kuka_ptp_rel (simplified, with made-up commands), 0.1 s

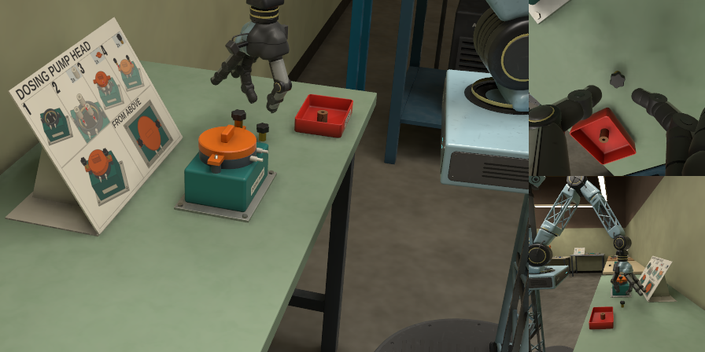R joints -11 26 -29 126 24 33 2, 557 -120 105, 0 0 -100, 80 -60 0, 39, tips 0 -32 176, 30 122 159, 0 30 178, -30 124 158. Torso joints 496. Camera 248 1566 856, 15 -86 -48, -98 -19 3

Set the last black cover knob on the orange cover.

PTP_REL {A1 0.19, A2 1.07, A3 0.38, A4 -0.07, A5 0.46, A6 -0.88, A7 -0.15}
GRIP(40.0)
